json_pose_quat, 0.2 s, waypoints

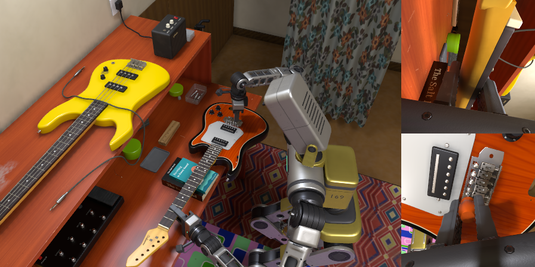R 323 -369 104, 2 5 -100, 16 -99 -5, 17. L 518 145 85, 78 -63 -1, -3 -5 100, 22. Base. Camera 263 916 1368, 12 -67 -73, -99 -15 -3
{"right": {"position": [0.323, -0.369, 0.104], "rotation": [0.026, -0.996, -0.079, -0.011], "gripper": 0.017}, "left": {"position": [0.518, 0.145, 0.085], "rotation": [0.625, 0.650, 0.288, 0.322], "gripper": 0.022}, "base": [0.000, 0.000, 0.000]}

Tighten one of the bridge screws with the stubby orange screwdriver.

{"right": {"position": [0.323, -0.369, 0.101], "rotation": [0.025, -0.999, -0.023, -0.009], "gripper": 0.000}, "left": {"position": [0.518, 0.146, 0.082], "rotation": [0.625, 0.650, 0.290, 0.320], "gripper": 0.000}}
